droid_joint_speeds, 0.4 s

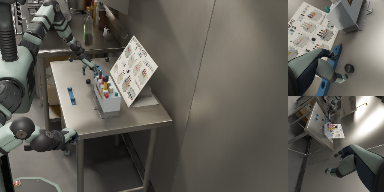R joints 129 104 90 112 83 -42 -139, 341 -383 1118, 34 16 -93, 30 91 27, 28, tips 13 11 104, 13 67 106, 5 37 62, -8 34 55. L joints 154 50 -47 107 -28 -11 -74, 372 485 912, 0 0 -100, -96 29 0, 55, tips 13 -6 104, 20 -73 105, 6 -73 105, -8 -34 55. Torso joints 764. Base. Camera 434 -1265 1954, 14 82 -56, 99 -10 10

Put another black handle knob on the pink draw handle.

[0.00, 0.00, 0.00, 0.00, 0.00, 0.00, 0.00, 0.64, 0.000, 0.000, 0.000, 0.000, 0.000, 0.000, 0.000, 0.000, 0.000, 0.000, 0.000, 0.000, -0.05, 0.05, 0.02, 0.00, -0.01, 0.05, -0.05, 0.40, -0.001, -0.014, 0.000, 0.001, 0.009, 0.000, 0.002, 0.010, 0.000, 0.000, 0.000, 0.000, 0.000, 0.000, 0.000, 0.000]
